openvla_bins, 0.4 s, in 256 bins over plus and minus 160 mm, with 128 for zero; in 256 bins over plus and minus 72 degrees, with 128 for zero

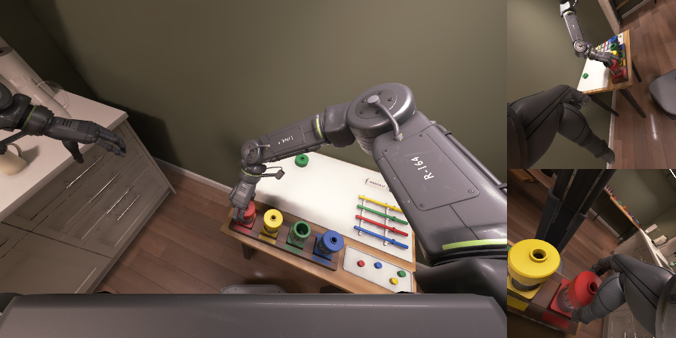R -24 128 627, 1 57 82, -50 71 -49, 65, tips 13 0 105, 20 78 105, 5 78 105, -8 34 56, -18 33 50. L -389 -33 498, -1 57 82, -97 21 -16, 81, tips 13 10 103, 18 -89 104, 3 -90 105, -11 -90 102, -24 -88 86. Base. Head 0 55. Camera 1558, 0 -57 -82

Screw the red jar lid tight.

128 129 128 128 129 129 126 128 133 128 128 124 128 128 123 128 128 128 128 128 128 128 128 128 128 128 128 128 255 128 128 128 128 128 128 128 128 128 128 128 128 128 128 128 128 128 128 128 128
